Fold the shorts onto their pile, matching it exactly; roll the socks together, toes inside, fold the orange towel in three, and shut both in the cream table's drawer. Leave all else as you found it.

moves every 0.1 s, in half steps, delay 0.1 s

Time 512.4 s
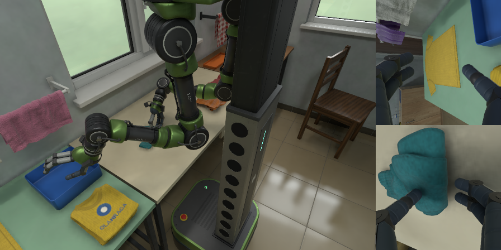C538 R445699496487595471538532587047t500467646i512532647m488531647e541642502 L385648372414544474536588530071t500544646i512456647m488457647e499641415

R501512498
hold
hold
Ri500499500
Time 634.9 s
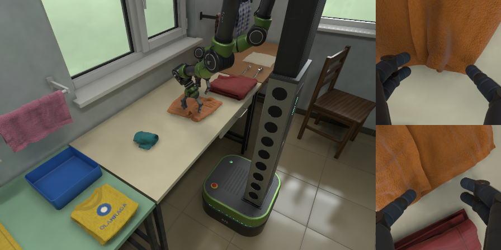C538 R514687582485598509442484580064t500459645i512540647m488540646e587595564 L497693532499600500587501450080t500549645i512452646m488452646e527595481

L503500499t500499500i500501500m500501500
L503504499t500496500i500503500m500504500
L504506498502502501500t500494500i500504500
L504510498t500497500
L505512499500504500500t500495500i500504500m500504500
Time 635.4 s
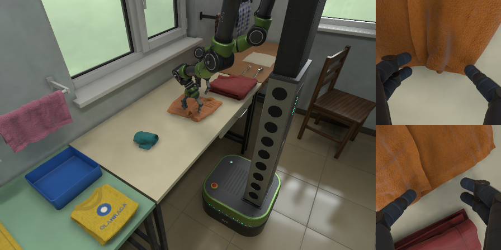C538 R514687582485598509442484580064t500459645i512540647m488540646e587595564 L497693532499600500586501450075t500546645i512455646m488455646e527595481

L505514499t500488499i500510500m500510500
L504516500500504500500t500495500i500505500m500505500
L504518498t500495500i500504500m500504500
L503520499t500502500
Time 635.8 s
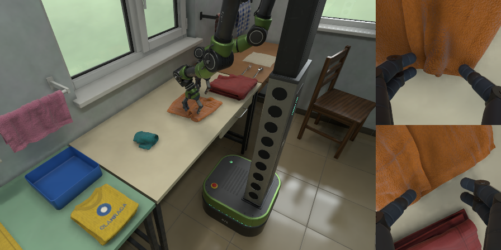C538 R514687582485598509442484580064t500459645i512540647m488540646e587595564 L498696532499600500585501448059t500537645i512462646m488462647e526594483

L504520498t500501500i500501500m500501500
L504520498t500501500
L504520498t500499500
L501516498t500496500i500503500m500503500
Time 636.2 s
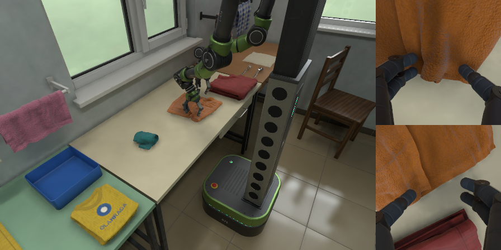C538 R514687582485598509442484580064t500459645i512540647m488540646e587595564 L498700532499600500585501447059t500538645i512462646m488462647e525594484

L501512498t500500501i500500501m500501500
Li500501500
Lt500501500
Lt500501500
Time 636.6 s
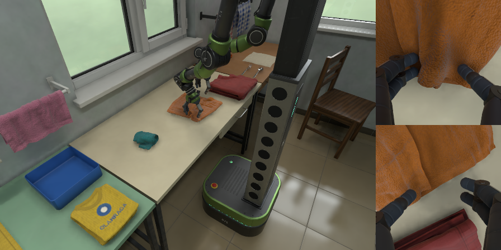C538 R514687582485598509442484580064t500459645i512540647m488540646e587595564 L498702532499600500585501447057t500537646i512464647m488463647e524593486

L504502498
hold
Lt500504500i500497500m500497500
L501500498t500505500i500496500
L500500500t500506500i500495500m500496500
Lt500508500i500493500m500493500
Li500493500m500493500
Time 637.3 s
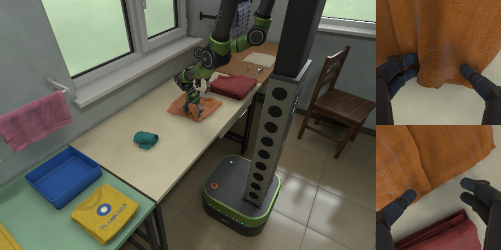C538 R514687582485598509442484580064t500459645i512540647m488540646e587595564 L498702532499600500585501447064t500542645i512460646m488461646e524593486

L497500501t500509499i500490500m500490500
Lt500508499i500491500m500491500
Lt500509499i500490500m500490500
L500500500t500507500i500492500m500492500
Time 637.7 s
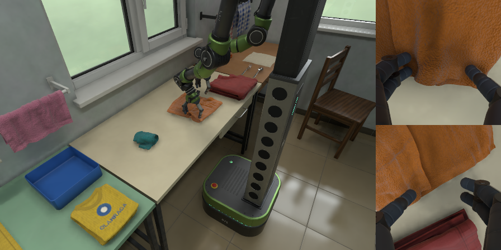C538 R514687582485598509442484580064t500459645i512540647m488540646e587595564 L498702532499600500585501447080t500550645i512452646m488453646e524593486

L500500500
Lt500499501i500498500m500498500
Lt500489501i500507501m500507501
Lt500478500i500515500m500516500
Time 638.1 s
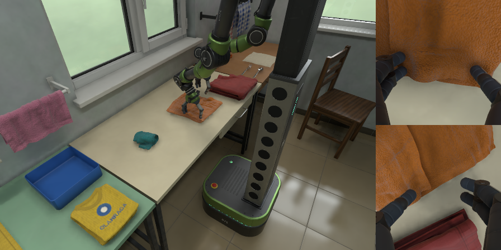C538 R514687582485598509442484580064t500459645i512540647m488540646e587595564 L497702532499600500585501447093t500556645i512445647m488446646e524593487

Lt500470497i500523499m500523499
Lt500476496i500520498m500520498
Lt500484497i500516498m500516498
Li500511499m500511499
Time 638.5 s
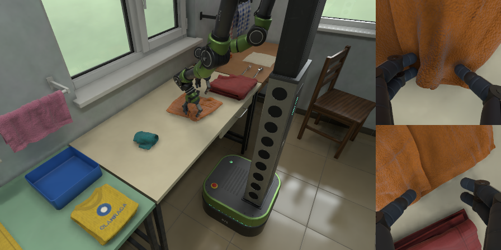C538 R514687582485598509442484580064t500459645i512540647m488540646e587595564 L497702532499600500585501447047t500528643i512464646m488465646e524593487

Lt500498501m500507500
Li500503501
Lt500501502
Li500501501m500501501
